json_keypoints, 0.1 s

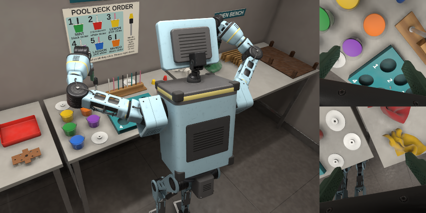R 475 -353 377, 0 0 -100, 0 -100 0, 110. L 486 480 253, 1 1 -100, 70 -71 0, 110. Base. Camera -726 571 1086, 69 -34 -64, -38 -92 9
{"right": {"points": [474.9, -352.5, 496.7, 475.1, -287.8, 376.6, 475.3, -417.7, 376.9]}, "left": {"points": [485.2, 479.2, 372.7, 531.3, 433.4, 252.7, 440.4, 526.3, 252.7]}, "base": [0.0, 0.0, 0.000]}

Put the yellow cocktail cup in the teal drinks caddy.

{"right": {"points": [475.1, -352.6, 496.5, 475.3, -287.9, 376.3, 475.4, -417.9, 376.6]}, "left": {"points": [484.0, 519.4, 336.7, 533.9, 477.7, 216.7, 435.2, 562.3, 216.7]}, "base": [-0.1, 0.0, 0.000]}
